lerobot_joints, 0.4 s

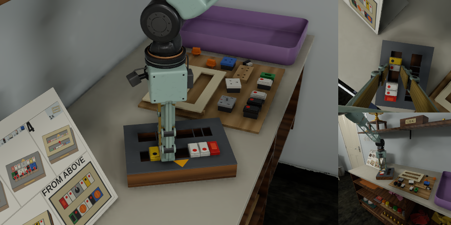R joints -9 60 72 0 48 -22, 984 149 74, 1 0 -100, 52 -85 1, 45. Torso joints 176. Base. Camera 614 936 758, 35 -75 -56, -91 -41 -1
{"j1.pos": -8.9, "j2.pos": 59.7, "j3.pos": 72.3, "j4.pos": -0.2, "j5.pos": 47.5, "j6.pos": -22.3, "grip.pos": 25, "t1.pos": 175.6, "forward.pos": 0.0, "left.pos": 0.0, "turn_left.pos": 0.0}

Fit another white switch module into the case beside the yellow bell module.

{"j1.pos": -8.9, "j2.pos": 60.9, "j3.pos": 71.9, "j4.pos": -0.3, "j5.pos": 46.9, "j6.pos": -22.3, "grip.pos": 20, "t1.pos": 175.1, "forward.pos": 0.0, "left.pos": 0.2, "turn_left.pos": 0.0}
